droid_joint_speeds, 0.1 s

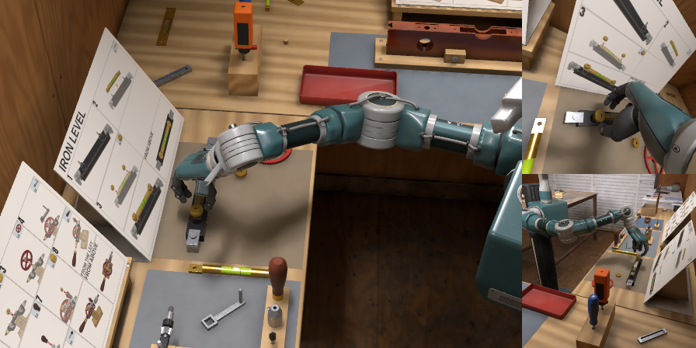R joints 89 -3 -72 58 46 -87 61, 686 131 83, 0 0 -100, 100 -9 0, 38, tips 14 20 124, 24 73 125, 6 73 125, -10 40 66, -21 39 60. Torso joints 563. Base. Camera 29 1102 1426, 31 -60 -74, -89 -45 -1

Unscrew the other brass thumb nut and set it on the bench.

[-0.03, 0.02, -0.08, 0.04, 0.02, 0.05, 0.06, 0.60, 0.000, 0.000, 0.000, 0.000, 0.000, 0.000, 0.000, 0.000, 0.000, 0.000, 0.000, 0.000, 0.000, 0.000, 0.000, 0.000, 0.000, 0.000, 0.00]
